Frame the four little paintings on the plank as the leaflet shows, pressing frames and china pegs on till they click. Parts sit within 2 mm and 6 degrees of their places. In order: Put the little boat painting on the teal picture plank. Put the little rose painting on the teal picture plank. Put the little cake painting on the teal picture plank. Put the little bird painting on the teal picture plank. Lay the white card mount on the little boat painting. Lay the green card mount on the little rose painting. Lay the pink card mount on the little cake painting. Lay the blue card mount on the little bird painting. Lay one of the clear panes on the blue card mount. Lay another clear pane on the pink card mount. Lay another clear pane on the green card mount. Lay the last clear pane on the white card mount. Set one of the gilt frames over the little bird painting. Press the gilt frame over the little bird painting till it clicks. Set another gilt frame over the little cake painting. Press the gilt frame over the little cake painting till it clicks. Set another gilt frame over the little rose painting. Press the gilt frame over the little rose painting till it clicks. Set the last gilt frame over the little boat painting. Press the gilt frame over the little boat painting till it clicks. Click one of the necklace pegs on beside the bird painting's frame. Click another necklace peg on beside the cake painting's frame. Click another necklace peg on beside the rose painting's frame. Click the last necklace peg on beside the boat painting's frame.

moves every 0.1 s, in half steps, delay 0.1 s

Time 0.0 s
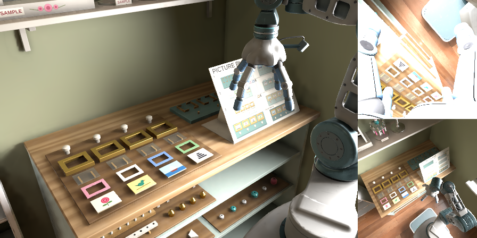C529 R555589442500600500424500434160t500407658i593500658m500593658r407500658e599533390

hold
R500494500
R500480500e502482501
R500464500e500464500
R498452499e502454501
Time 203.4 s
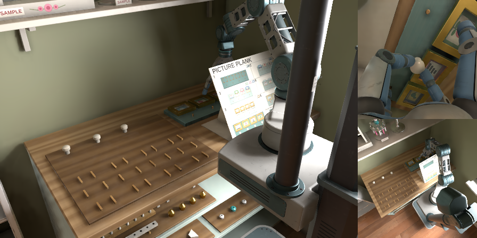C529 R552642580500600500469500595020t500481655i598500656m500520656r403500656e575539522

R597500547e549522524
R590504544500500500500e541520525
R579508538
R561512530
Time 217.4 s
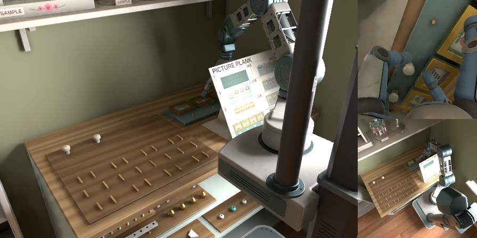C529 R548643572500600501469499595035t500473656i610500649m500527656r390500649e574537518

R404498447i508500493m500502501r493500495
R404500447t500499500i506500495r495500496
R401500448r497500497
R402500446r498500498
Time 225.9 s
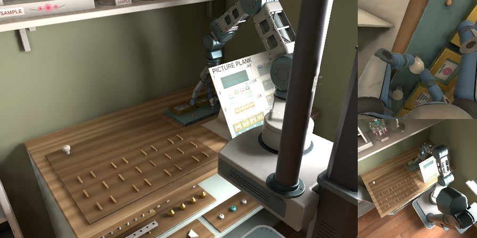C529 R535647560500600500469500595020t500480656i598500655m500519656r402500656e566536514

R501514498
R501516498
R500518500
R500518500
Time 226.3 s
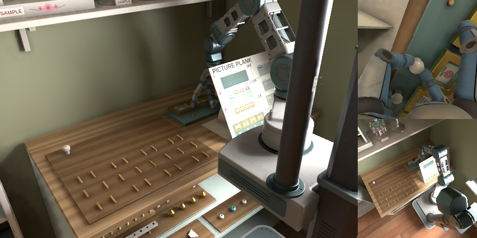C529 R535650560500600500469500595020t500480656i598500655m500519655r402500656e565537515

R500520500
R500518500
R500516500
hold
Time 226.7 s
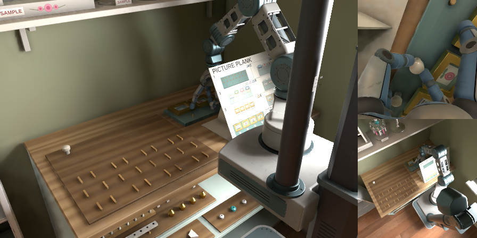C529 R535651560500600500469500595020t500480655i598500655m500519655r402500656e565538516

hold
R500508500t500513494m500480489
R500500500t500499500m500499500
R500500500t500498500m500502500
R500498500t500497500m500504500
R500486500t500494500i508500496m500507500r492500496
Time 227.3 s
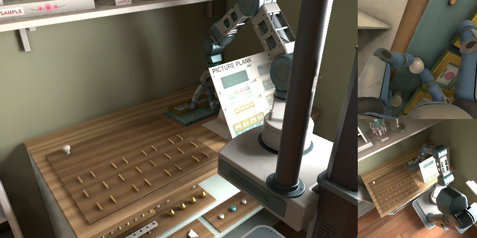C529 R535651560500600500469500595024t500477656i598500655m500520656r402500656e565538516

R495472497t500492501i514500492m500509501r485500491
R472464484t500495501i515500491m500507501r485500491
R446464469t500498501i514500491m500504501r486500490e486488473
R421474457502492501500i510500493r488500491
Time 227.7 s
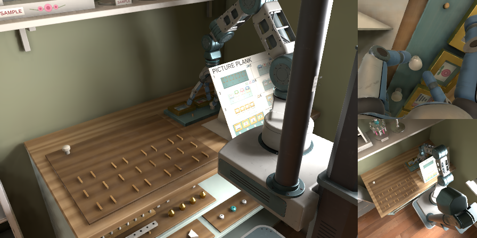C529 R531645558500600500469500595040t500470657i611500648m500529657r388500648e564535512

R411488450504484502500i509500493r490500492
R402496446503478504500i507500494
R403500444501478503500r496500497
R404500445503478504500
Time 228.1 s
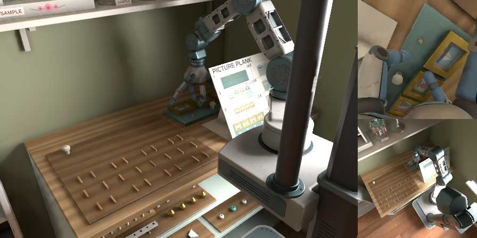C529 R514643549499600502460498591041t500470657i621500641m500530657r378500640e557534508

R402500446503478504500i502500499
R402500446503478504500
R404500445503478504500
R404500445503478504500
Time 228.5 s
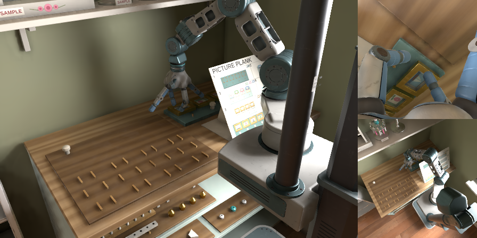C529 R493642537496600503445495584041t500470657i624500638m500530657r376500638e545535504

R404500445503478504500e443520479
R404502447503478504500e443524479
R404500447503478504500
R403500444503478504500
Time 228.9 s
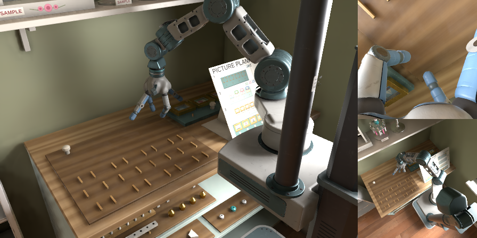C529 R470643524493600504431492572041t500470657i624500638m500530657r376500638e529540498

R402500446503478504500
R404500447503478504500
R404500447503478504500
R404500447505478504500
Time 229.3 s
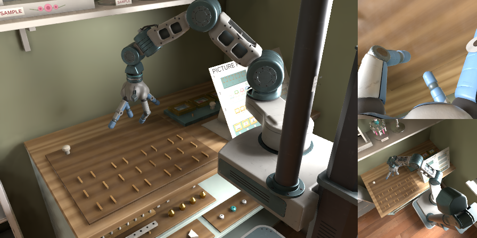C529 R452643514492600505422490561041t500470657i624500638m500530657r376500638e518544493

R404500445505478504500
R404500445503480504500
R404500447503480504500e436546467
R404500447503478504500
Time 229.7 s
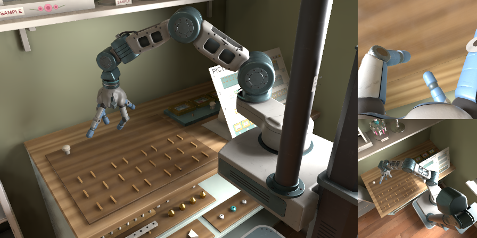C529 R428642501488599505412487546041t500470657i624500638m500530657r376500638e500553484

R404500447503480504500
R403502444503488504500
R404504447
R412508453
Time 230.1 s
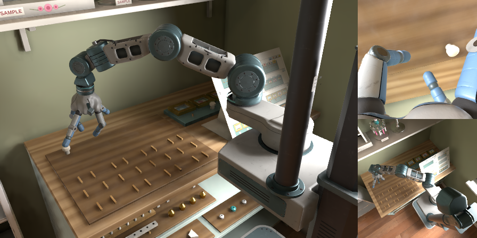C529 R410643491487599505408485536041t500470657i624500638m500530657r376500638e488562478

R424514459
R451520472
R476522486501500503500
R492514498
